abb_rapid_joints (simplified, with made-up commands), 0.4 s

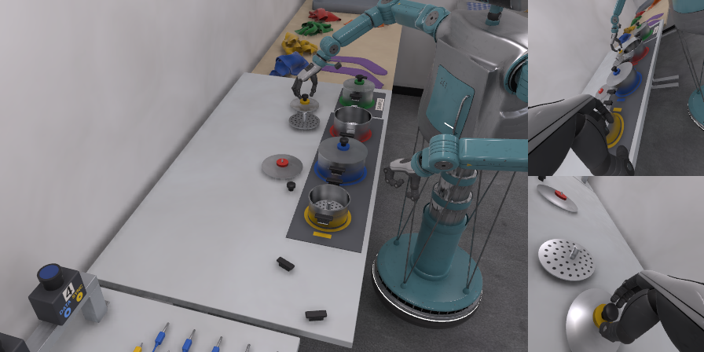R joints 36 86 -58 92 84 -26 2, 437 -519 904, 0 0 -100, 100 9 0, 38, tips 15 20 124, 21 74 125, 4 73 125. L joints 88 72 -93 103 113 -54 -49, 441 297 1008, 0 0 -100, -35 94 0, 29, tips 16 -17 107, 16 -77 107, 6 -44 74. Torso joints 363. Base. Camera 1037 1154 1796, -19 -78 -60, -97 24 0
T_ROB_R: MoveAbsJ [35.6,85.9,-58.5,91.7,83.6,-25.5,2.0], v10, fine, tool0;
T_ROB_R: g_MoveTo 38.2;
T_ROB_R: Set_thumb [15.4,20.2,123.9];
T_ROB_R: Set_index [20.9,73.5,125.1];
T_ROB_R: Set_middle [4.5,73.3,125.0];
T_ROB_L: MoveAbsJ [88.1,72.3,-92.9,103.2,113.4,-54.1,-49.3], v10, fine, tool0;
T_ROB_L: g_MoveTo 28.8;
T_ROB_L: Set_thumb [15.5,-16.7,106.9];
T_ROB_L: Set_index [16.4,-77.2,107.0];
T_ROB_L: Set_middle [6.0,-43.6,74.2];
Set_torso [363.0];
Set_base [0.0,0.0,0.0];

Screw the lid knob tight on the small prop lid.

T_ROB_R: MoveAbsJ [35.2,82.8,-55.0,82.8,112.2,-33.1,-41.2], v100, fine, tool0;
T_ROB_R: g_MoveTo 28.7;
T_ROB_R: Set_thumb [15.4,24.8,123.9];
T_ROB_R: Set_index [20.9,67.9,125.1];
T_ROB_R: Set_middle [4.5,67.7,125.0];
T_ROB_L: Set_thumb [15.7,-16.2,106.6];
T_ROB_L: Set_index [15.7,-77.8,107.0];
T_ROB_L: Set_middle [6.0,-43.7,73.9];
